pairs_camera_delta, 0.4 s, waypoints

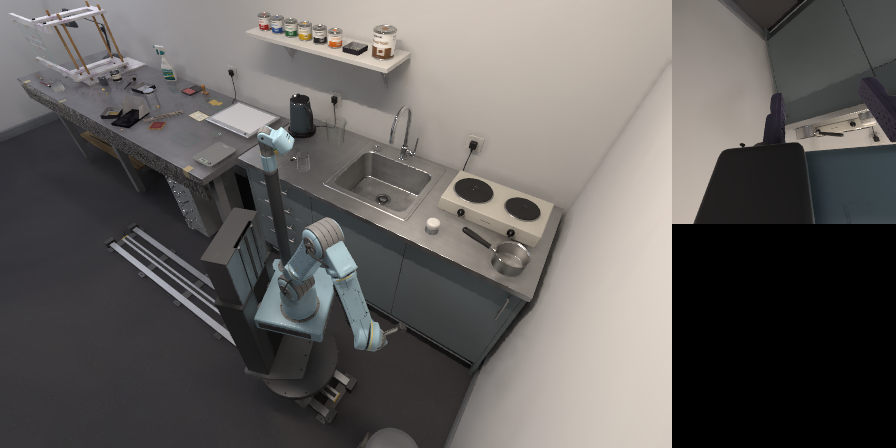R 164 410 1192, 37 38 85, -51 -68 53, 72. Base. Camera 1558, -1 -69 -72

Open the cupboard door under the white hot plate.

position x=+0 y=+0 z=+0 rotation rx=+0.0 ry=+0.0 rz=+0.0 | base forward=-1 left=+0 turn_left=+9.8
